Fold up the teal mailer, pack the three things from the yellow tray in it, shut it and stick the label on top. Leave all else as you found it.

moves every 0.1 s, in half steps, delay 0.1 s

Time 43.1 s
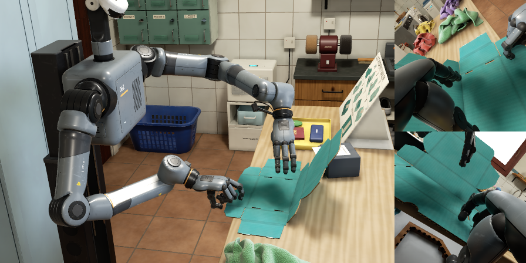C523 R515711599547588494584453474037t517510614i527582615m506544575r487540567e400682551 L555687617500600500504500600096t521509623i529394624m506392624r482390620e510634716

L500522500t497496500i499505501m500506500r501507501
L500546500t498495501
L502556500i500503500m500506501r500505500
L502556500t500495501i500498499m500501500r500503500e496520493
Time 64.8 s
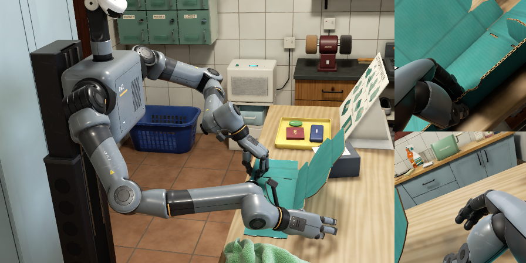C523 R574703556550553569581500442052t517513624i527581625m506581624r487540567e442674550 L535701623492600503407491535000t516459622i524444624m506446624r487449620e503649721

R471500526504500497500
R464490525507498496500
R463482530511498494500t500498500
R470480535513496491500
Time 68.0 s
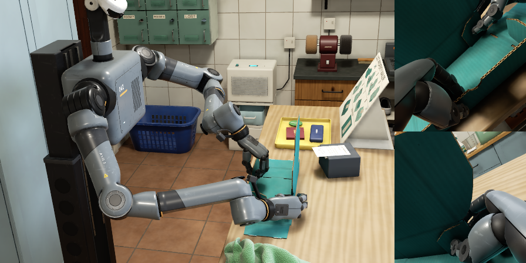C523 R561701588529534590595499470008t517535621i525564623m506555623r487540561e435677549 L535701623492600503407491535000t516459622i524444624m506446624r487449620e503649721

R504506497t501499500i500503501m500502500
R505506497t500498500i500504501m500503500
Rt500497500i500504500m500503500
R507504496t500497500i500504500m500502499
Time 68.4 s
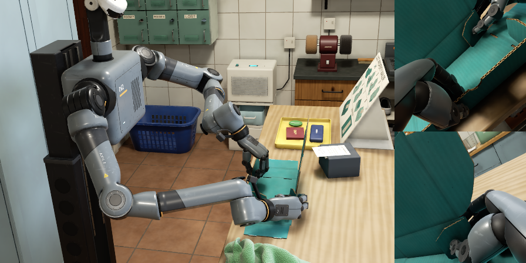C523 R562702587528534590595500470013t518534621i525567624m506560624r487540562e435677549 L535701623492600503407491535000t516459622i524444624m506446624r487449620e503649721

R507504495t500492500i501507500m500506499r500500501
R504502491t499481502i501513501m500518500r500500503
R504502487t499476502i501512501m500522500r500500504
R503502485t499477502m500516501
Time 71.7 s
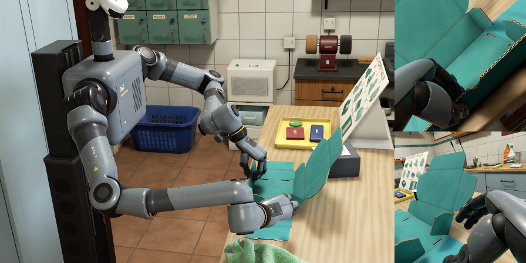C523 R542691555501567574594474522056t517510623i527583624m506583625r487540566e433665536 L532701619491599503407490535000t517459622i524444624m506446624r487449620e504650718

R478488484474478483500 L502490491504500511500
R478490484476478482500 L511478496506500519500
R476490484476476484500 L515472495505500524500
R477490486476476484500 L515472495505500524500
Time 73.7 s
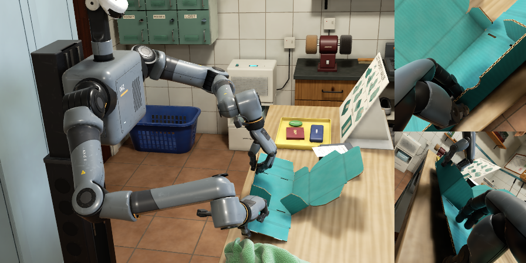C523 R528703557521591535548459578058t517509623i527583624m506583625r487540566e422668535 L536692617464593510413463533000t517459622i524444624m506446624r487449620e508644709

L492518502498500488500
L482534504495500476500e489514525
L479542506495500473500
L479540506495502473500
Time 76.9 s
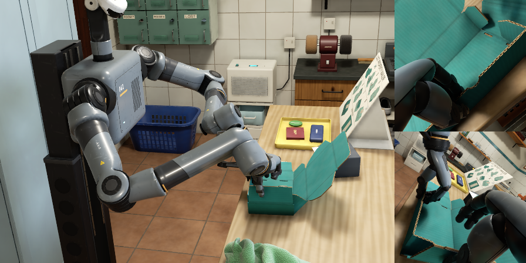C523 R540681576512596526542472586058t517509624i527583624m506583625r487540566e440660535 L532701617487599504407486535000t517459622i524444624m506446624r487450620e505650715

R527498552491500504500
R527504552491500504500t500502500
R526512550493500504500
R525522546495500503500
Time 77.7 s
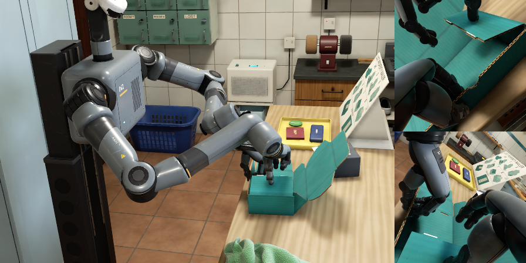C523 R549685597507599515543483589059t517508623i527583624m506583625r487540566e454659544 L532701617487599504407486535000t517459622i524444624m506446624r487450620e505650715

R499468474t501505500i500497500m500497500
R492454461498508500500t500506500i499491500m500491500
R485458456496516503500t500505500i499493500m500495500
R478466453495524505500t500500501m500495500
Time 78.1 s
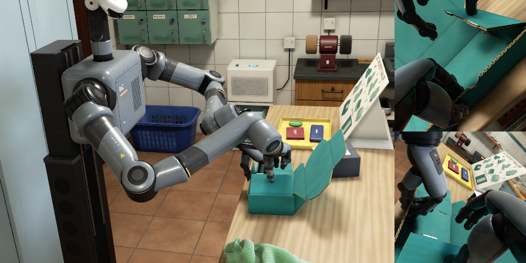C523 R548681593508599514545484588051t517513623i527580625m506580625r487540566e453658541 L532701617487599504407486535000t517459622i524444624m506446624r487450620e505650715

R474472452491530508500t501500500i500501500m500499500
R472476453489534508500t501505500i500498500m500497499r500500499
R471480459491534508500t501509499i500496500m500496499r500500497
R467490478494534509500t500509499i500495500m500496499
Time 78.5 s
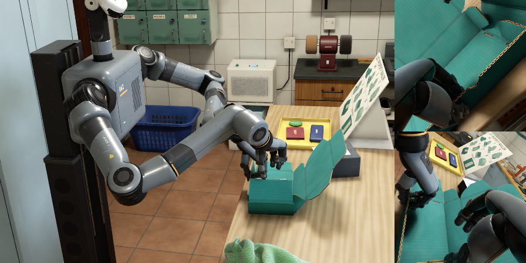C523 R543674583506600507564491576045t517515624i526577625m506576625r487540566e445656534 L532701617487599504407486535000t517459622i524444624m506446624r487450620e505650715

R463500497494534509500t500508499i500495500m500495500r500500497
R462508512494534509500t499500500i500500501m500500501r500500503
R461510518494534509500i500501500
R461512520496534511500
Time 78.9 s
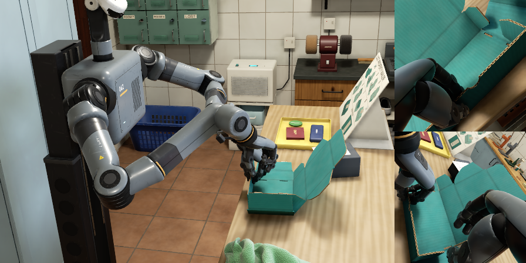C523 R534673581501600501582499557031t517524623i526571625m506571624r487540564e438656531 L532701617487599504407486535000t517459622i524444624m506446624r487450620e505650715

R461512520496534511500
R459512520496536509500
R463510520496532509500
R478508513497520507500
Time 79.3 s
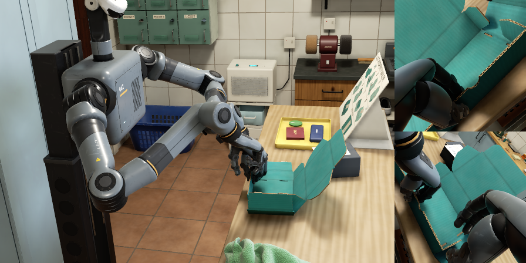C523 R524675585494600499594506533035t517521623i526573625m506573625r487540567e434658530 L532701617487599504407486535000t517459622i524444624m506446624r487450620e505650715

hold
hold
hold
hold
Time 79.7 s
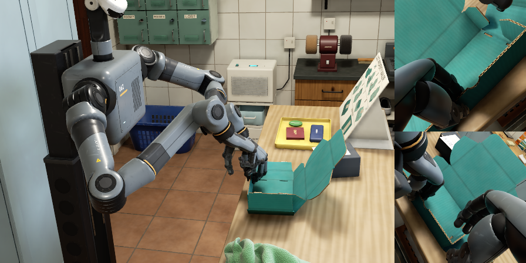C523 R521675587492600498597509524035t517521623i526573625m506573625r487540567e434658531 L532701617487599504407486535000t517459622i524444624m506446624r487450620e505650715

R502500498
R502498498
hold
hold
hold
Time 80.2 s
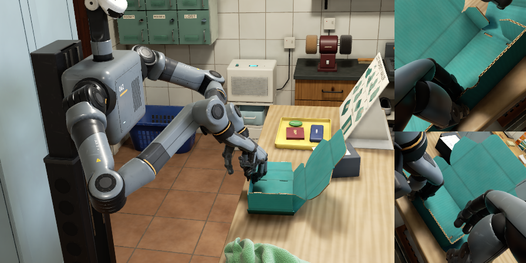C523 R521675587492600498597509524035t517521623i526573625m506573625r487540567e434658531 L532701617487599504407486535000t517459622i524444624m506446624r487450620e505650715

L496516503t502484493i499509496m500504498r500501499
L493512504t499500500i500501500m500501500r500501500
L491508504t500501500i500499500m500499500r500499500
L493504504t500501500i500498500m500498500r500498500
L493500504t500500499i500498500m500497500r500497500
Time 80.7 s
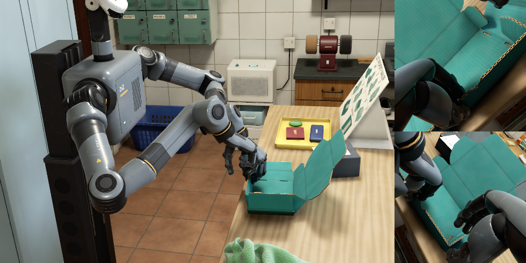C523 R521675587491600498597509524035t517521623i526573625m506573625r487540567e434658531 L531701618486599505407485535001t517462623i524443624m506446624r487450620e505650716

L493492504t500501499i500498500m500497500r500496500
L486472503t499510500i501491500m500490500r499489500
L482454504t500518500i502483500m500485500r499484501
L485446515503506504500t500517501m500486501
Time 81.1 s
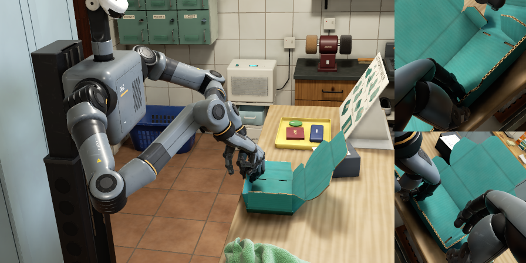C523 R521675587491600498597509524035t517521623i526573625m506573625r487540567e434658531 L529699618485599505408484535008t517464622i525439624m506441624r487445620e505649716

L492448530504512507500t500503501i500499501m500498501r500495501
L502452549507518513500t500502500i500500501m500498500r499494500
R501502504500502500500 L509456566509526516500t500506500i500496500m500494500r499490500
R506514511500512500500 L510462571509530516500t500513500i501487500m500486500r499485500e489454557
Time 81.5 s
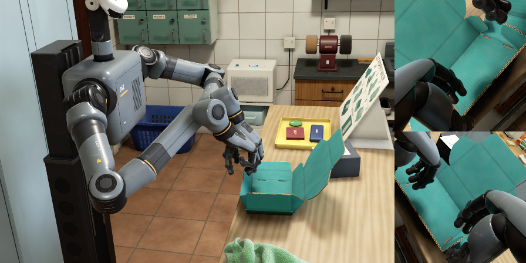C523 R521675587491600498597509524035t517521623i526573625m506573625r487540567e434658531 L527688625481598509412479542030t517476624i526428625m506431625r486432621e505643722

R510526520500524500500 L507470574509530515500t500517500i502484499m500483500r499484500e485454556
R513532524498528502500 L501484575508532511500t500518500i502482500m500482500r499484500
R513534524498530502500 L497496576505534507500t500518500i502482500m500482500r498483499
R513532524500530502500 L493502577505536505500t500517499i501486500m500482500r499484500
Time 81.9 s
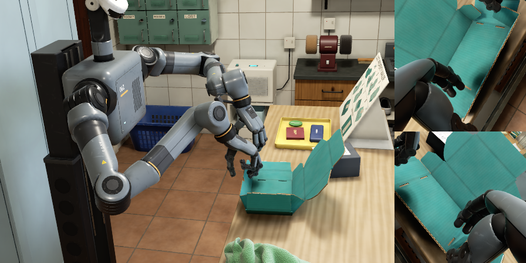C523 R523680590490600499599510510035t517521623i526573625m506573625r487540567e437661534 L528681641475595521426467559064t517493624i527411625m506413625r484413621e501634735

R511530522500528502500 L493502575505536505500t500514498m500486499r499485500
R507518515498516500500 L492504573505534505500i501495498
L493504569505532505500m500497500
R500500500500500500500 L494502542503520504500m500499500
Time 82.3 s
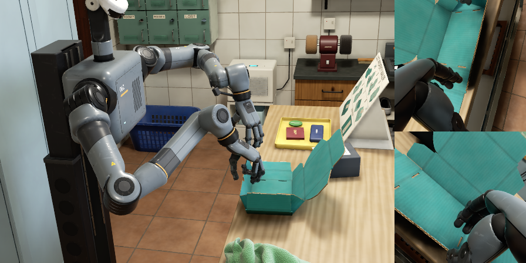C523 R526686595489599501599511491035t517521623i526573625m506573625r487540567e441665539 L527682658478593530446463576096t517511622i529397624m506394624r482394621e492628747

hold
hold
hold
hold
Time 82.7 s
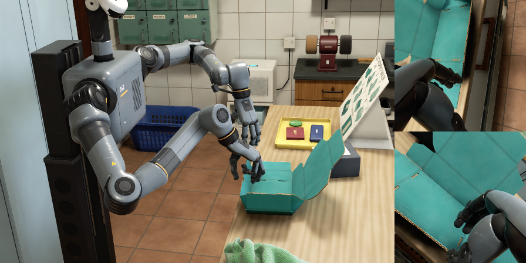C523 R526685595489599501599511491035t517521623i526573625m506573625r487540567e441665539 L526682664479592533454461580096t517513622i529398625m506393624r482393621e489626750

R498500500
R496500501
R496500501
hold
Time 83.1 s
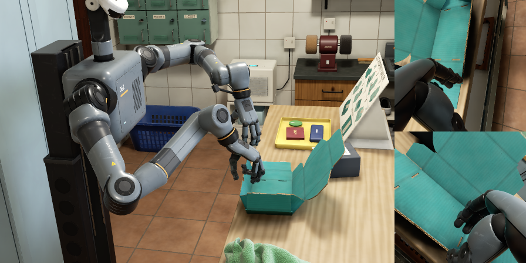C523 R525686595489599501599511491035t517521623i526573625m506573625r487540567e441665539 L526682664479592533453461580096t517513622i529398625m506393624r482393621e490626750

R498500500
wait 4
Lr501506501
Lr503533498
Lr505561474
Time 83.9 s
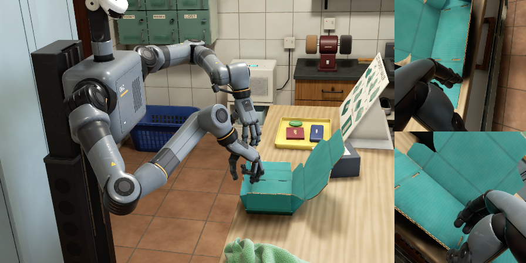C523 R525686595489599501599511491035t517521623i526573625m506573625r487540567e441665539 L526682664479592533453461580096t517513622i529398625m506393624r482394621e490626750

Lr504556453
Lr502532450
Lr500508468
hold
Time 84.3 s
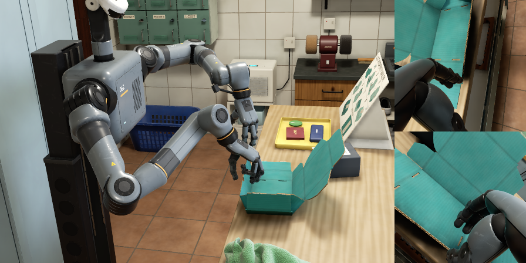C523 R525686595489599501599511491035t517521623i526573625m506573625r487540567e441665539 L526682664479592533453461580096t517513622i529398625m506393624r487459580e490626750

hold
hold
hold
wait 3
R497524505
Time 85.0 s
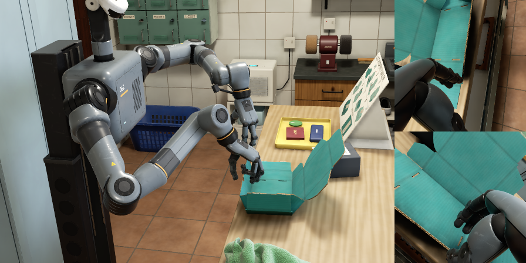C523 R525686595489599501599511491035t517521623i526573625m506573625r487540567e441665539 L526682664479592533453461580096t517513622i529398625m506393624r487460567e490626750

R493546507e484508499
R497552505
R504548501
R508546500
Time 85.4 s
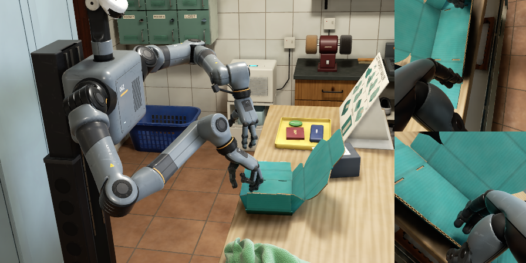C523 R524695596489599501599511491035t517521623i526573625m506573625r487540567e438666539 L526682664479592533453461580096t517513622i529398625m506393624r487460567e490626750

R512540498
R508524498
hold
hold
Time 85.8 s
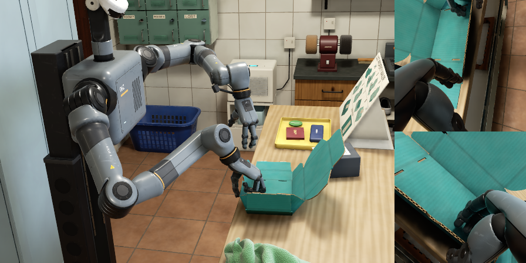C523 R526701596489599501599511491035t517521623i526573625m506573625r487540567e437668541 L526682664479592533453461580096t517513622i529398625m506393624r487460567e490626750

Rt500502500i500498500m500497500
Rt500504500i500495500m500495500
Rm500495500
Rt500504500i500495500m500495500
Ri500495500m500495500
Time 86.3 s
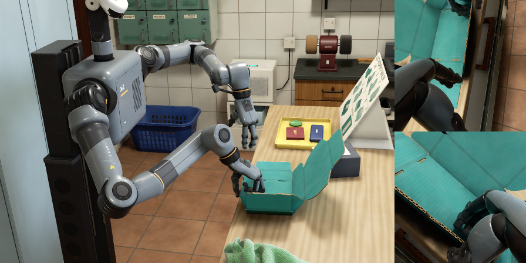C523 R526701596489599501599511491028t517524623i526569625m506568625r487540567e437668541 L526682664479592533453461580096t517513622i529398625m506393624r487460567e490626750

Rt500503501i500495500m500494500
Rt500503501i500495500m500494500
Rt500504500i500495500m500494500
Rt500506500i500495500m500494500
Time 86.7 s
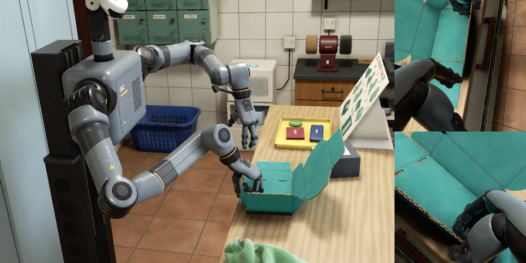C523 R526701596489599501599511491019t517527624i525563625m506562625r487540567e437668540 L526682664479592533453461580096t517513622i529398625m506393624r487460567e490626750

Rt500506500i500495500m500494500
Rt500505500i500495500m500494500
Rt500501500i500495500m500497500
Rt500502500i500499500m500498499
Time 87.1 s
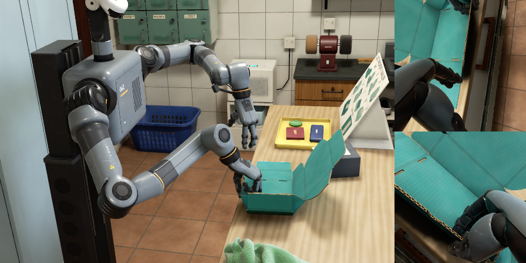C523 R526701596490599501599511491008t517533624i524558625m506556626r487540567e437668540 L526682664479592533453461580096t517513622i529398625m506393624r487460567e490626750

Rt502515495i500494497m500493496r500500498
Rt503529488i499488494m500487492r500500497
Rt505535483i499483492m500482490
Rt504530485r500500497
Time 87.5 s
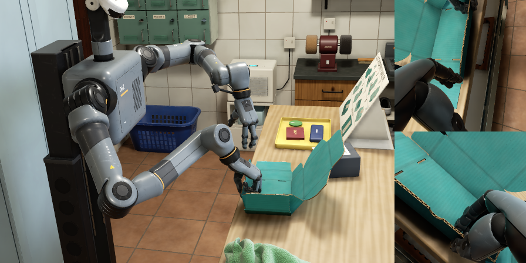C523 R526701596490599501599510491000t517538623i524555624m506553624r487540565e437668540 L526682664479592533453461580096t517513622i529398625m506393624r487460567e490626750

Rr500500497
hold
Rr500500497
Ri499484493
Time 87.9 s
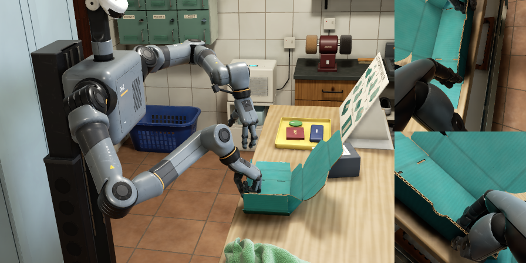C523 R526701596490599501599510491000t517540622i524554624m506553624r487540562e437668540 L526682664479592533453461580096t517513622i529397625m506393624r487460567e490626750

hold
Rr500501497
hold
hold
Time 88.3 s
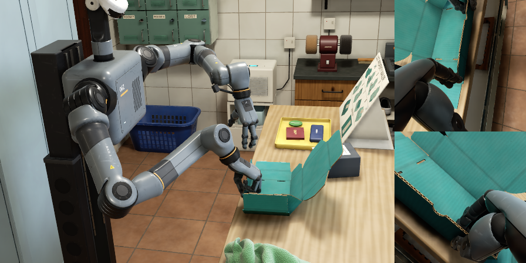C523 R526701596490599501599510491000t517539622i524554624m506553624r487541559e437668540 L526682664479592533453461580096t517513622i529397625m506393624r487460567e490626750

hold
R494500481r500501499 L496500482
R491500463500502500500 L493500463
R489500455 L493500454500502500500
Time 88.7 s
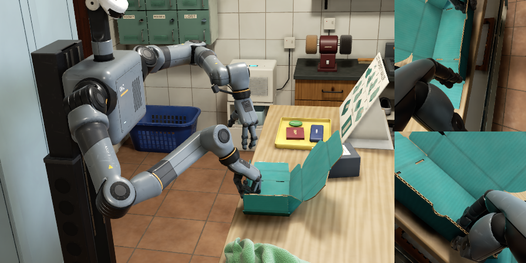C523 R526701593490599501599510491000t517539622i524554624m506553624r487542557e436668540 L526682661479592533453461580096t517513622i529397625m506393624r487460567e490626749

R491500455 L493500454
R489500455 L491500455
R489498457 L491500457
R489500457500502500500 L491500457
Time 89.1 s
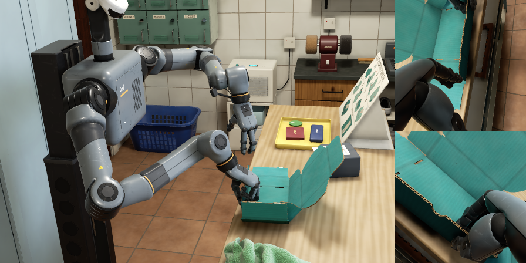C523 R523701584490599501599510490000t517539622i524554624m506553624r486542557e430666535 L524682651479592533454461580096t517513622i529397625m506393624r487460567e496631743

R491500455 L491498457500502500500
R489500455e475480478 L491500457
R489500457 L493500456
R491498457 L493500456
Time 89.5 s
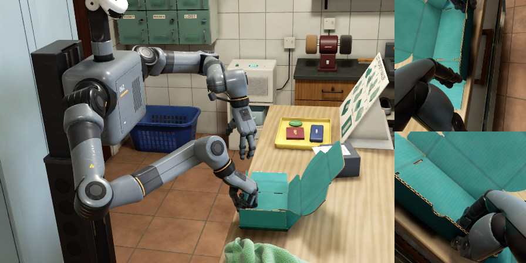C523 R521701574490599501599510490000t516539622i524554624m506553624r486542557e424663531 L523682642480592533455461580096t517513622i529397624m506393624r487460567e501634735

R490498459500502500500 L492500459
R493500475 L495500475
hold
hold
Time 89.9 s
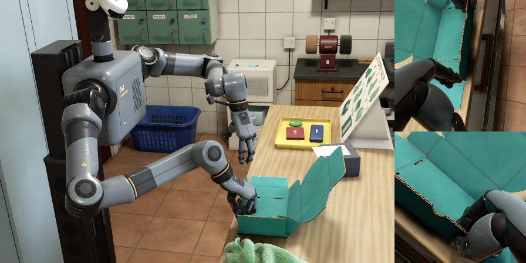C523 R520701567490600502599510489000t516539622i524554624m506553624r486542557e419660528 L521682635480592534455461580096t517513622i529397624m506393624r487460567e505636728

hold
hold
hold
hold
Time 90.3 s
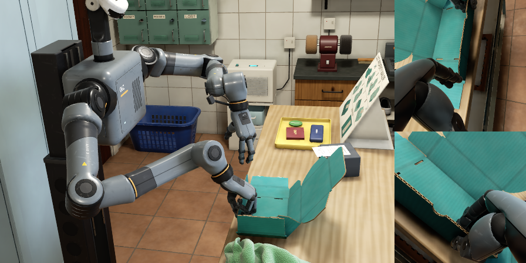C523 R520701567490600502599510489000t517539622i524554624m506553624r486542557e419660528 L521682635480592533455461580096t517513622i529397624m506393624r487460567e505636728

R500506500
R500512500
R500514500
R498518500
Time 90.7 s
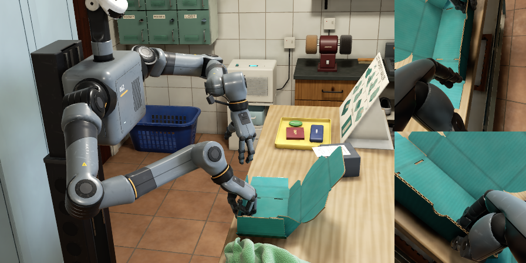C523 R520702567491600501599509489000t516539622i524554624m506552624r486542557e419660528 L521682635480592533455461580096t517513622i529397624m506393624r487460567e505636728

R498520500
R500522500
hold
hold
R498522498
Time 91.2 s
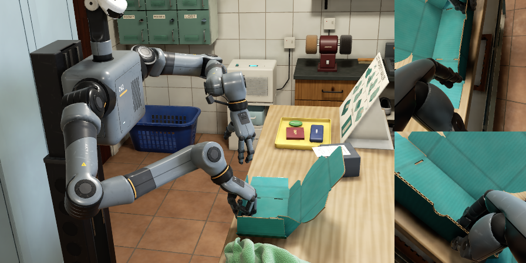C523 R520702567492600501599509489000t516539622i524553623m506552624r486542557e419660529 L521682635480592533455461580096t517513622i529396624m506393624r487460567e505636728

R498524498
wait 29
L495526483500502498500
L489550467e504520479
R498526500 L493556467500500498500
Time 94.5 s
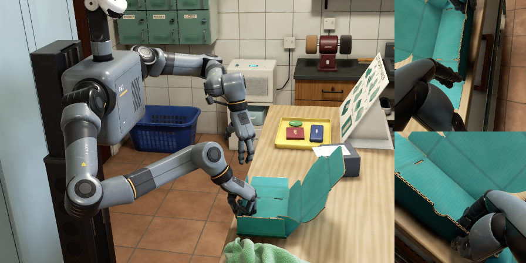C523 R520702567492600501599508489000t516539622i524553623m506552624r486542557e419660529 L520684634481592533455462581096t517513622i529396624m506393624r487460567e505637727

L503546473
L525528485
L548510495
L556506493m500496500
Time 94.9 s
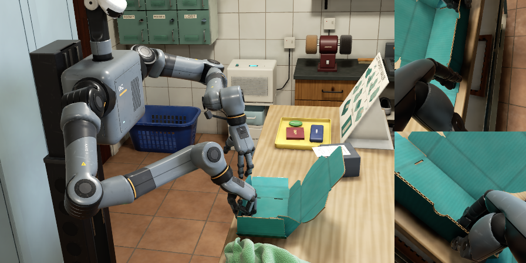C523 R520702567492600501599508489000t516539622i524553623m506552624r486542557e419660529 L521692629482593533454463581096t517513622i529396624m506396625r487460567e506641722

L555500481m500496500
L548496464
R496526499 L538498454
L520500445
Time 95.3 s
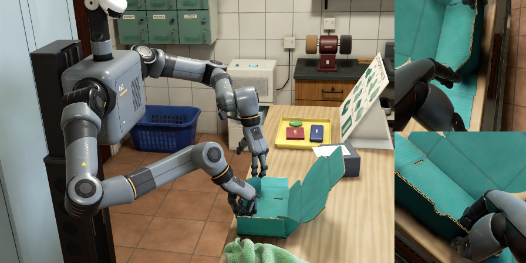C523 R520702567492600501599508489000t516539622i524553623m506552623r486542557e419660529 L532692625482593533455462581096t517513622i529396624m506393625r487460567e508640716

L507500442i500497499
L489500443i500496499m500501500
L475502448i500495498
L468506462
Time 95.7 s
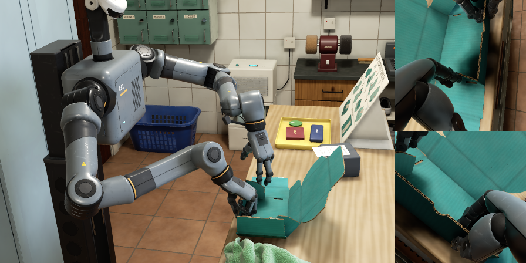C523 R520702567492600501599508489000t516539622i524553623m506552623r486542557e419660529 L533692613482592533455462581096t517513622i529396624m506392625r487460567e511641705

L466506474
L479504486i500496498
L499504496
L527502511i500495498
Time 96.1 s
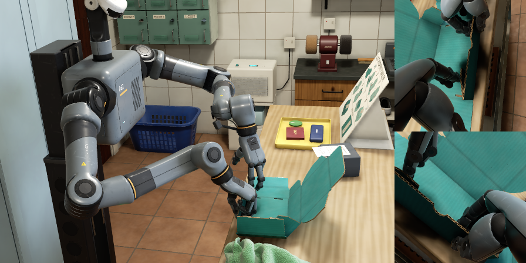C523 R520702567492600501599508489000t516539622i524553623m506552623r486542557e419660529 L526692607482593533454462581096t517513622i529395624m506393625r487460567e511642701

L546498526
L547498540e501486535
L536500548i500499500
L527500552496496501500i500501500
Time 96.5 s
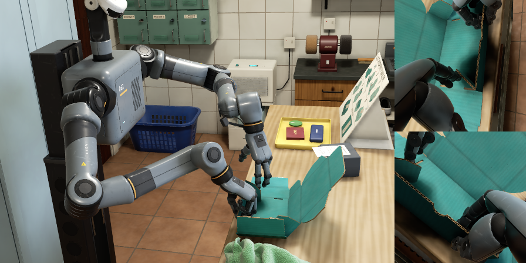C523 R520702567492600501599508489000t516539622i524553623m506552623r486542557e419660529 L533692612482593533454462581096t517513622i529392623m506393625r487460567e511640704

L518500549495492503500t500491502i500504501m500503500
L519498543489484506500t500485502i499509502m500509500
L521496533482476510500t500483502i499513502m500512500
L522496528480470512500t500487500i499515501m500512500
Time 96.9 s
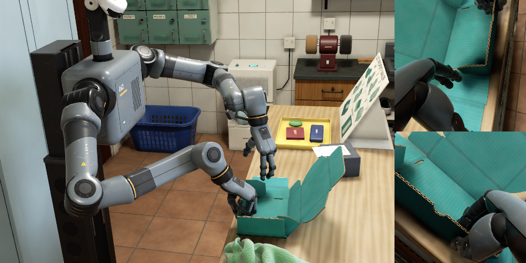C523 R520702567492600501599508489000t516539622i524553623m506552623r486542557e419660529 L537691623478594527450466579093t517506623i529397624m506396625r487460567e508640716

L522496526480470512500t500490500i499512500m500512500
L523496524478470511500t500495500i499510500m500512500
L524498518477470509500t500494500i500504500m500511500
L528502509478470504500t500488499m500501500r500500499
